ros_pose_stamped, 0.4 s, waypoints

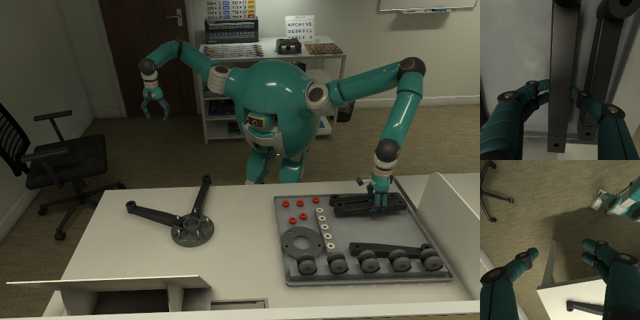R 284 -472 193, 1 0 -100, -35 94 0, 67, tips 0 -43 145, 12 41 147, -12 42 147. L 287 528 53, 1 0 -100, -86 -52 -1, 26, tips 0 22 145, 12 -21 146, -12 -21 146. Base. Camera 1280 563 872, -71 -42 -56, -49 87 -3
right_pose: {position: {x: 0.2840, y: -0.4719, z: 0.1927}, orientation: {x: -0.177, y: 0.984, z: -0.001, w: 0.003}}
right_gripper: {position: 0.0671}
right_thumb: {thumb_x: 0.0000, thumb_y: -0.0427, thumb_z: 0.1454}
right_index: {index_x: 0.0115, index_y: 0.0414, index_z: 0.1469}
right_middle: {middle_x: -0.0115, middle_y: 0.0415, middle_z: 0.1466}
left_pose: {position: {x: 0.2867, y: 0.5278, z: 0.0527}, orientation: {x: -0.871, y: 0.491, z: -0.004, w: 0.004}}
left_gripper: {position: 0.0257}
left_thumb: {thumb_x: 0.0000, thumb_y: 0.0220, thumb_z: 0.1447}
left_index: {index_x: 0.0115, index_y: -0.0206, index_z: 0.1463}
left_middle: {middle_x: -0.0115, middle_y: -0.0208, middle_z: 0.1461}
base: {forward: 0.0000, left: 0.0000, turn_left: 0.000}

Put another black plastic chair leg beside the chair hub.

right_pose: {position: {x: 0.2840, y: -0.4717, z: 0.1926}, orientation: {x: -0.177, y: 0.984, z: -0.001, w: 0.003}}
right_thumb: {thumb_x: 0.0000, thumb_y: -0.0431, thumb_z: 0.1454}
right_index: {index_x: 0.0115, index_y: 0.0417, index_z: 0.1469}
right_middle: {middle_x: -0.0115, middle_y: 0.0420, middle_z: 0.1465}
left_pose: {position: {x: 0.3913, y: 0.5080, z: 0.1030}, orientation: {x: -0.942, y: 0.337, z: -0.013, w: 0.004}}
left_gripper: {position: 0.0109}
left_thumb: {thumb_x: 0.0000, thumb_y: -0.0060, thumb_z: 0.1317}
left_index: {index_x: 0.0115, index_y: 0.0020, index_z: 0.1377}
left_middle: {middle_x: -0.0115, middle_y: 0.0008, middle_z: 0.1377}
base: {forward: 0.0005, left: 0.0000, turn_left: -0.001}
